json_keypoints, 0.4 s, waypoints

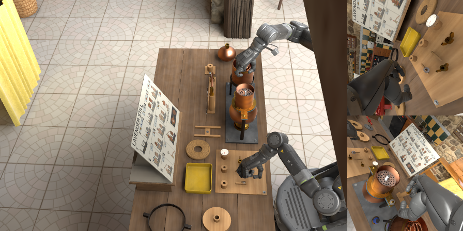R 448 -303 280, 0 0 -100, 94 34 1, 17, tips 17 24 106, 17 69 108, 7 43 74, -10 41 66, -21 39 60. L 505 156 97, 6 46 -89, -99 17 2, 14, tips 17 -27 106, 18 -68 108, 6 -44 74, -10 -40 66, -22 -39 60. Base. Camera 830 1100 1636, -1 -66 -75, -99 8 -5
{"right": {"points": [447.3, -303.0, 399.6, 430.6, -308.9, 279.5, 465.1, -296.4, 279.7], "thumb": [16.8, 24.5, 106.1], "index": [17.0, 69.0, 107.8], "middle": [6.6, 43.4, 73.8], "ring": [-9.9, 40.6, 66.4], "little": [-21.1, 38.9, 59.6]}, "left": {"points": [497.2, 100.4, 203.1, 487.9, 158.5, 97.1, 521.3, 152.8, 96.5], "thumb": [17.3, -26.7, 106.4], "index": [17.5, -67.6, 107.6], "middle": [6.4, -43.6, 74.1], "ring": [-9.6, -40.4, 65.9], "little": [-21.6, -39.5, 59.6]}, "base": [0.0, 0.0, 0.000]}

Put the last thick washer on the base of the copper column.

{"right": {"points": [447.7, -303.4, 405.2, 430.6, -309.4, 285.1, 465.3, -296.9, 285.2], "thumb": [16.8, 24.4, 106.1], "index": [16.9, 69.0, 107.7], "middle": [6.6, 43.6, 73.5], "ring": [-9.9, 40.8, 65.9], "little": [-20.9, 38.9, 59.6]}, "left": {"points": [502.4, 47.5, 161.6, 493.2, 109.8, 58.1, 526.7, 104.1, 57.2], "thumb": [17.2, -26.5, 106.4], "index": [17.5, -67.6, 107.5], "middle": [6.4, -43.6, 74.2], "ring": [-9.6, -40.5, 65.9], "little": [-21.5, -39.5, 59.6]}}
